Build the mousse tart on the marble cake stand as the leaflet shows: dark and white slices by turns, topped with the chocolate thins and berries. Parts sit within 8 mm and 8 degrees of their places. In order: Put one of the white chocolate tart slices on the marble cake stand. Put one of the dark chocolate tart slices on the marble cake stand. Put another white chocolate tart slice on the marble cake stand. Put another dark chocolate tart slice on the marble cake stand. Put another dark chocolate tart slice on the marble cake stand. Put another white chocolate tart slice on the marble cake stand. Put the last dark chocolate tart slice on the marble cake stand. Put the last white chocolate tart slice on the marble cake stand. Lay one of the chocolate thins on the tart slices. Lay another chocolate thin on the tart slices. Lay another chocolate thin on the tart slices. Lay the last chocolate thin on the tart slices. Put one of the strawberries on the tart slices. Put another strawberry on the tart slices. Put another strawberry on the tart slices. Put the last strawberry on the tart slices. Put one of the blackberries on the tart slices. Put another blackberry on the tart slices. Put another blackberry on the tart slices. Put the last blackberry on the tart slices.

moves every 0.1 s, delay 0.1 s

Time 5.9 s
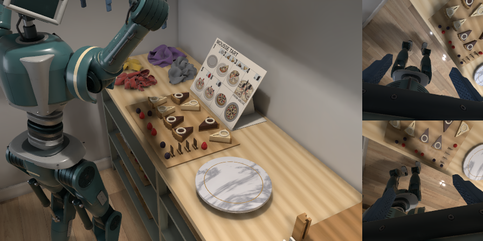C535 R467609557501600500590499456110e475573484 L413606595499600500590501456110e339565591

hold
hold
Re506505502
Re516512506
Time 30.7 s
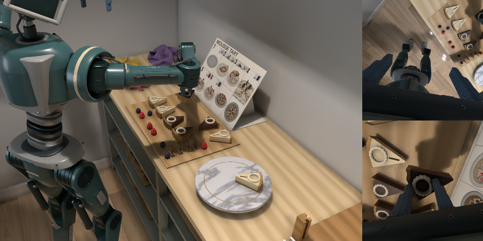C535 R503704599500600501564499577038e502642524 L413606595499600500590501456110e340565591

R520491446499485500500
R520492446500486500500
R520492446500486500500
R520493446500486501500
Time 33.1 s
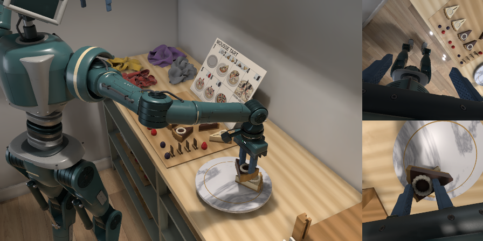C535 R550698464500600500450500587038e478627446 L413606595499600500590501456110e339565591

R502511496e503502503
Re501501501
hold
R499500500
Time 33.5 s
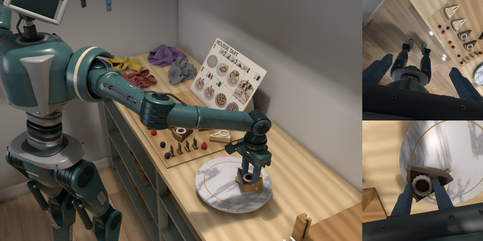C535 R551703460500600500447500585038e480629447 L413606595499600500590501456110e340565591

hold
R500505501
R500510502
R500516501
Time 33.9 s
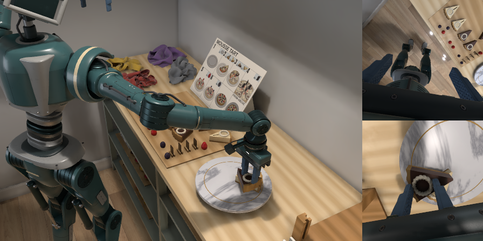C535 R551703460500600500447500585038e480629447 L413606595499600500590501456110e340565591

R500518501
R499518501
R499515502
R499510502
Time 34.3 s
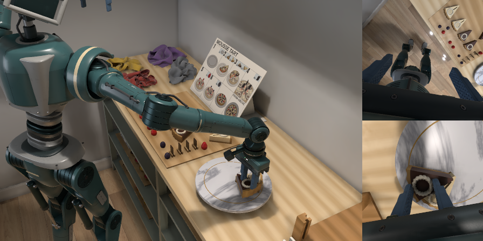C535 R551711461499600500447500585038e481630448 L413606595499600500590501456110e340565591

R499506502500500499512
R499503501
hold
hold
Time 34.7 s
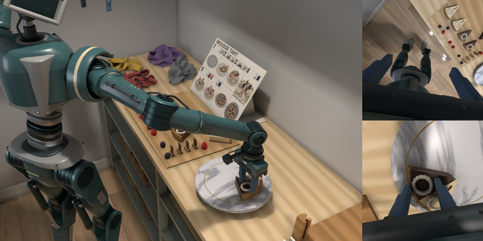C535 R550714461500600500447500585048e482631449 L413606595499600500590501456110e340565591

hold
hold
R499491501
R497482505500499500500
R490477517500495501500
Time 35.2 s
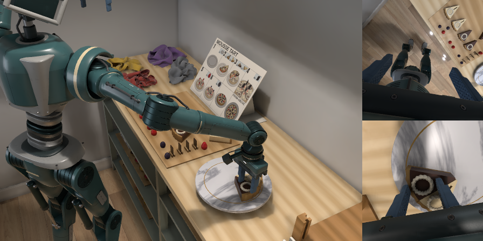C535 R550713461501600500447500585050e481631448 L413606595499600500590501456110e340565591

R482478530500491501500e490495491
R476483541500488500500
R473488546500486500500
R471492549500485501500
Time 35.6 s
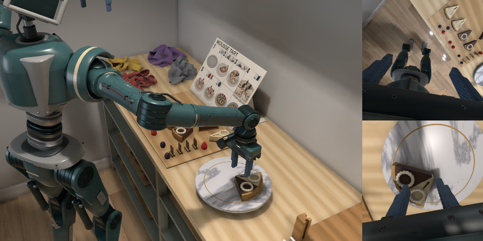C535 R544704473500600500438500579050e477628445 L413606595499600500590501456110e340565591

R471495550500485501500e502498502
R470496551500485500500e506502505
R471497550500485500500
R471498549500485501500
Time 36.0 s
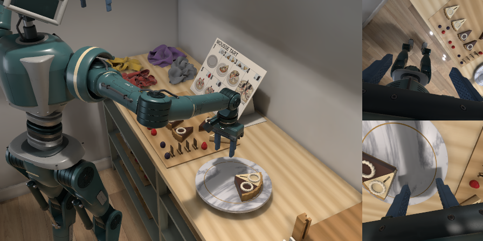C535 R532701494501600499422501563050e478627446 L413606595499600500590501456110e340565591

R470499550500485501500
R470499551501486501500
R471500550501486501500e519507521
R471500549500485500500e521509526
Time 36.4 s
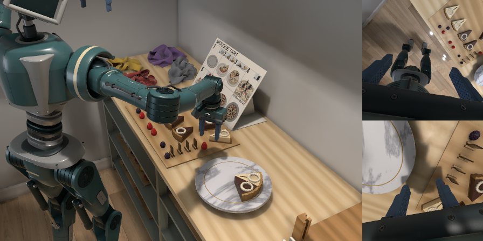C535 R520700515500600499411500545050e484627452 L413606595499600500590501456110e339565591

R470500550500485500500
R470501551500485500500
R470502550500485501500
R470502550500485501500
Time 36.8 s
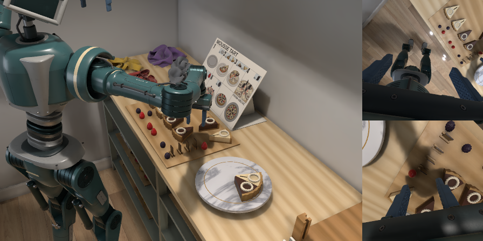C535 R508700536501600499403501525050e494630464 L413606595499600500590501456110e340565591

R470502550501485500500
R470503549501486500500
R470504550500486501500
R471505550500485501500e509506555
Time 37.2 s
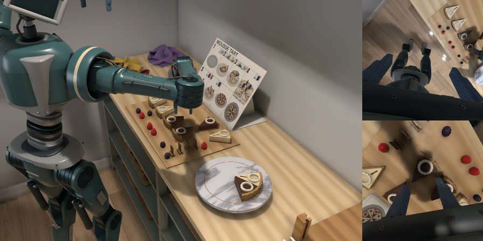C535 R496701557500600500400500503050e502634483 L413606595499600500590501456110e340565591

R470505549501485500500
R470506550501485500500
R470509548500486500500
R473513545500487500500
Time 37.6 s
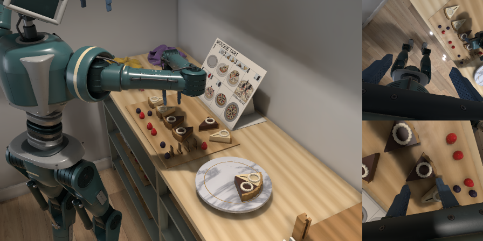C535 R484703578500600500402500482050e505638507 L413606595499600500590501456110e340565591

R476517539501488500500
R484520525501492500500
R493520512
R499512503
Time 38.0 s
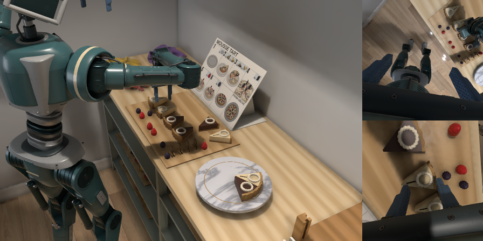C535 R475710594500600499406500466050e502642526 L413606595499600500590501456110e340565591

R500505500
hold
hold
R499506502500499500500
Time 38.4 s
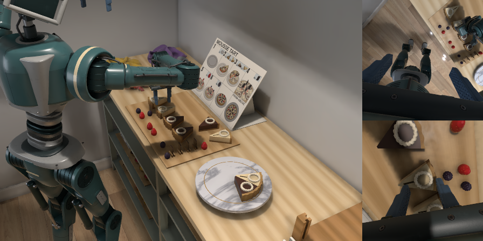C535 R474713595500600500406500465050e501644527 L413606595499600500590501456110e340565591

R498512503500498500500
R498517502
R499518501
R500515500
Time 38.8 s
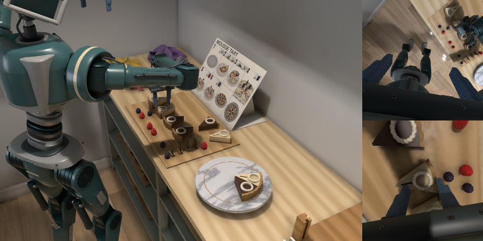C535 R474717596500600500407500464050e500646528 L413606595499600500590501456110e340565591

R500510500
R500505500
hold
hold
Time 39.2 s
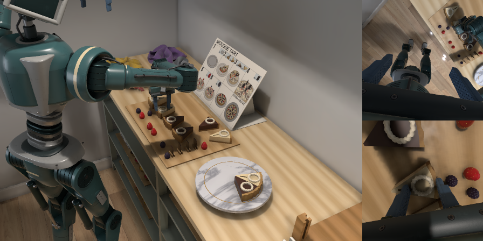C535 R474722596500600500407500464050e500648529 L413606595499600500590501456110e340565591

R500500500500500500497
R500500500500500500496
hold
R500500500500500500497
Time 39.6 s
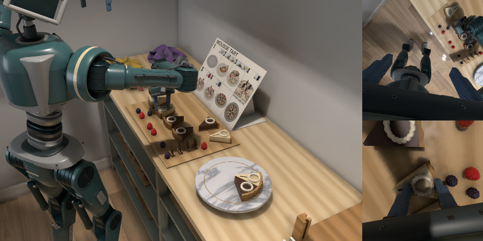C535 R474722596500600500407500464046e500648529 L413606595499600500590501456110e340565591

hold
R500500500500500500497
hold
hold
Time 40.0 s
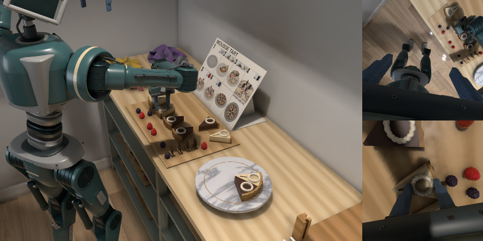C535 R474722596500600500407500464041e500648529 L413606595499600500590501456110e340565591

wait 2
R500500500500500500497
R500500500500500500496
R500500500500500500509
R500500500500500500497
R500500500500500500496
R500500500500500500509
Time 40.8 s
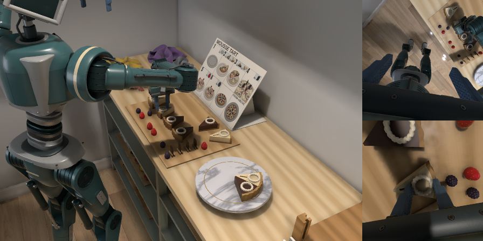C535 R474722596500600500407500464039e500648529 L413606595499600500590501456110e340565591

R500500500500500500497
hold
hold
R500500500500500500496
R500500500500500501509
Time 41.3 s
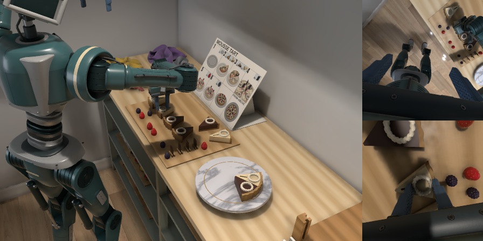C535 R474722596501600500407500464036e500648529 L413606595499600500590501456110e340565591

R500500500500500501509
R500500500500500500497
R500500500500500500509
hold
R500500500500500500497
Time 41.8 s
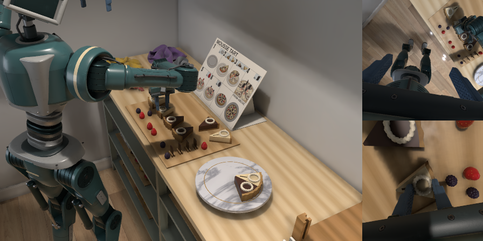C535 R474722596500600500407500464035e500648529 L413606595499600500590501456110e340565591

R500500500500500500509
hold
R500500500500500500509
hold
R501499500
R501491499500499500500
R502480497
R507471486500497500500
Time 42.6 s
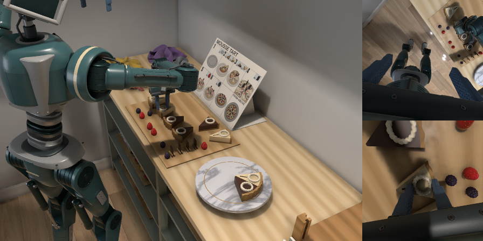C535 R474720596500600500407500463035e500647528 L413606595499600500590501456110e340565591

R513467473500495500500
R519471461500492500500
R523478454500491500500
R525483450499490500500
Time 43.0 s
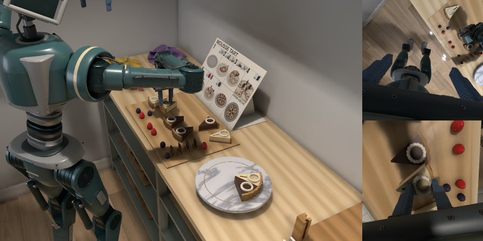C535 R479708583500600501411501455035e504641516 L413606595499600500590501456110e340565591

R525485449499490500500
R525488449499489500500
R525490448499489500500
R526491447499490500500
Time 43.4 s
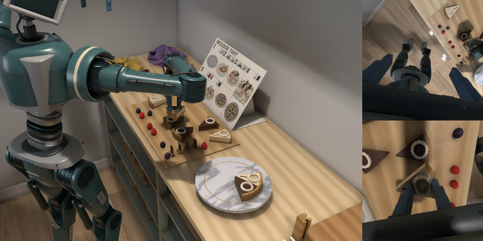C535 R489702562500600500419500442035e504636492 L413606595499600500590501456110e340565591

R525492448500490501500
R525493448500490501500
R525494448499490500500e476491451
R526494447499489500500e472493453
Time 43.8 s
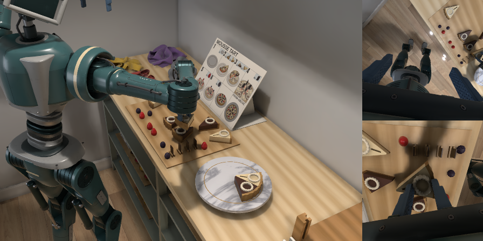C535 R499699539500600500428500431035e497631469 L413606595499600500590501456110e340565591

R525494448500489500500e470496458
R525495448500489500500
R525496448499490500500
R525496448499490500500
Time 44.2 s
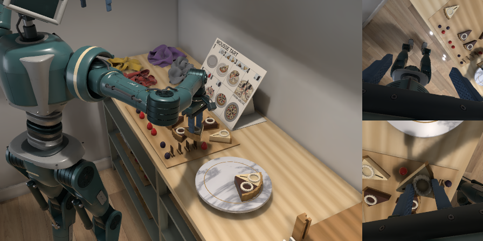C535 R509697517500600500440500420035e483628451 L413606595499600500590501456110e340565591

R525496447500489500500
R525496447500489500500e475498480
R526497447500489500500
R525498448500489500500
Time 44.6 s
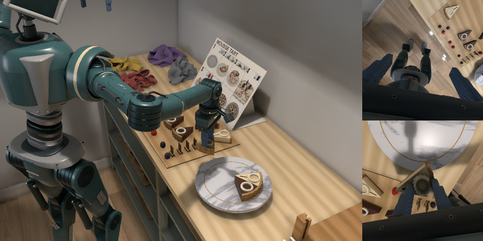C535 R519695495500600500452500412035e472626441 L413605595499600500590501456110e339564591

R525499448499489500500
R525500448499489499500e490502494
R525502448500490499500e494506496
R523506452500491500500
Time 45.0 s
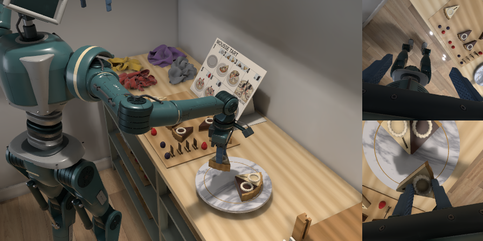C535 R530696473500600500466500406035e466625437 L413606595499600500590501456110e339565592

R520510458499491500500
R513515473499494500500
R506516487500497499500
R502511496
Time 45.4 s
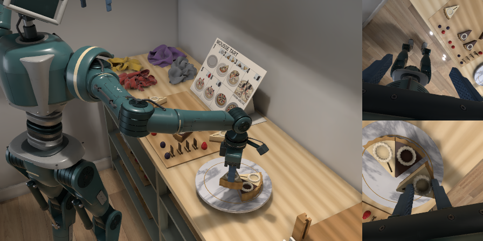C535 R536701458500600500476500403035e466627437 L413606595499600500590501456110e339565591

hold
hold
hold
R500505502
R500511503
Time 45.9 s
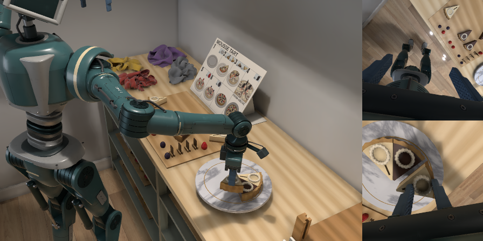C535 R537703458500600500476500403035e467628437 L413606595499600500590501456110e339565591

R500517503
R501519501e504508502
R501519501e505509502
R500516502e504505502
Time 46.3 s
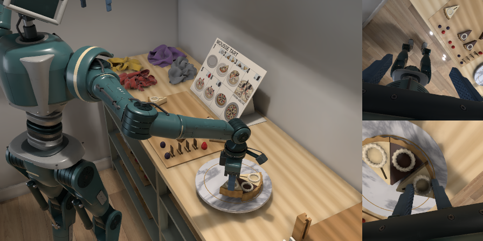C535 R537710459500600500476500403035e468630438 L413606595499600500590501456110e340565591

R500511503e503503503
R500507502499500500515e503503502
hold
hold
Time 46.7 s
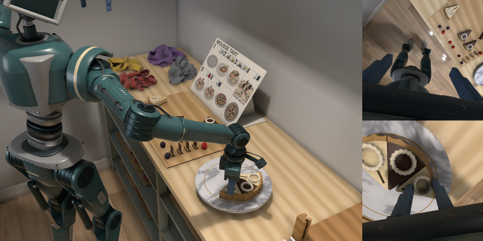C535 R537714460500600500477500403042e470632439 L413606595499600500590501456110e340565591

hold
hold
hold
R499492502
R497484506500501500500
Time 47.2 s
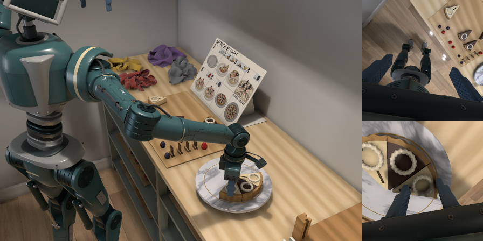C535 R537714460500600499477499403050e470632439 L413606595499600500590501456110e340565591

R492480517500504500500
R486482530500507500500
R481486541500510500500e498495499
R478491546500512500500e503498502
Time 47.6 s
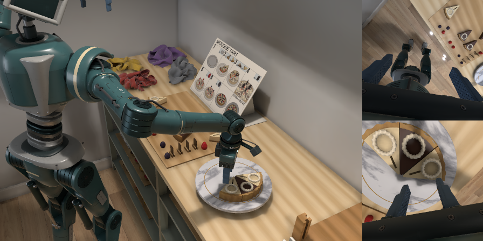C535 R532706471500600499468499405050e468628438 L413606595499600500590501456110e340565591

R477494549501512500500e507499505
R477496550501512500500e510498507
R477498551500512500500e514501510
R477499551500513500500e516502511
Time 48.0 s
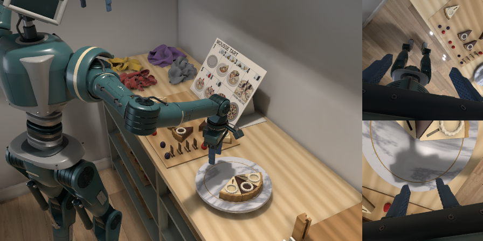C535 R523704489501600500453500412050e470628440 L413606595499600500590501456110e340565591

R476500550501513500500
R476500550501512500500
R476501551500512501500
R477502550500512501500
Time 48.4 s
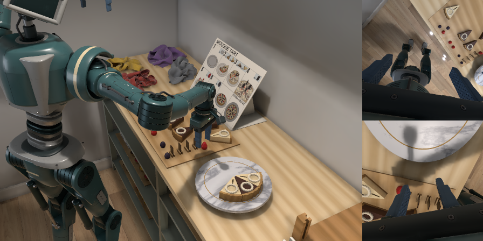C535 R514703510501600500439500421050e478628446 L413606595499600500590501456110e340565591

R476503550500513500500
R476504550501513500500
R476505551501512500500
R477507550500512500500
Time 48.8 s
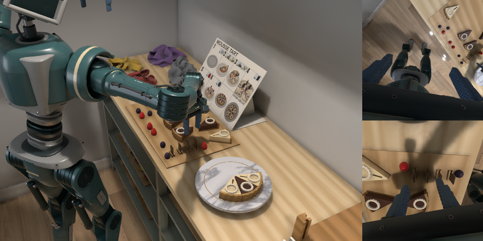C535 R504705532500600500425500434050e490630458 L413606595499600500590501456110e340565591

R478511546500511500500
R481514540501510500500
R488516525501507500500
R494516513
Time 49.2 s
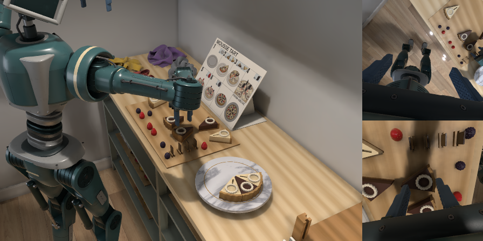C535 R497709550500600500416500445050e500633476 L413606595499600500590501456110e339565591

R498510504
R500504501
hold
hold
R498506501
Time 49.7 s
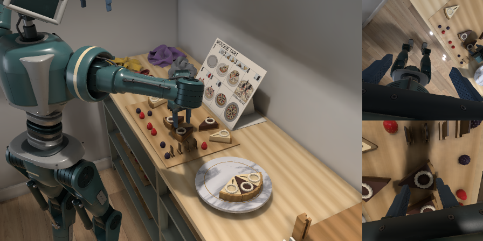C535 R496713552500600500415500447050e502634481 L413606595499600500590501456110e340565591

R497512502500499500500
R497518502
R499519501500499499500
R499515500
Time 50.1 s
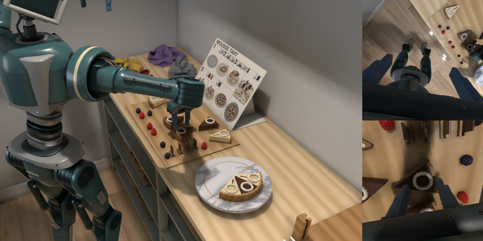C535 R495717552500600500416500446050e502635483 L413606595499600500590501456110e340565591

R500509500
R500504500
hold
hold
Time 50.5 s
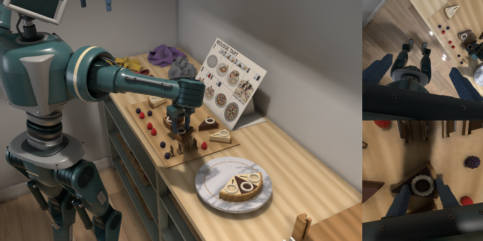C535 R495722552500600500416500446050e503636484 L413606595499600500590501456110e340565591

R500500500500500500497
R500500500500500500496
hold
R500500500500500500497
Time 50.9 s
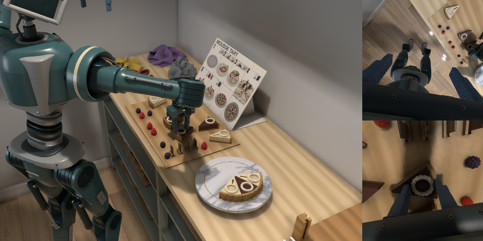C535 R495722552500600500416500445046e503636484 L413606595499600500590501456110e340565591

hold
R500500500500500500497
hold
hold
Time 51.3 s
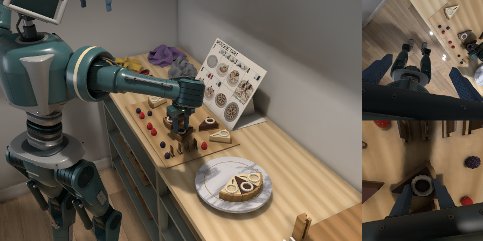C535 R495722552500600500416500445041e503636484 L413606595499600500590501456110e340565591

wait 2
R500500500500500500497
R500500500500500500496
R500500500500500500509
R500500500500500500497
R500500500500500501496
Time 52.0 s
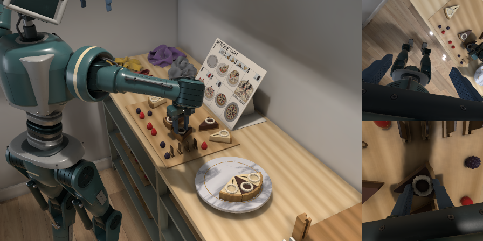C535 R495722552501600500416500445039e503636484 L413606595499600500590501456110e340565591

R500500500500500501509
R500500500500500500497
hold
R500500500500500500509
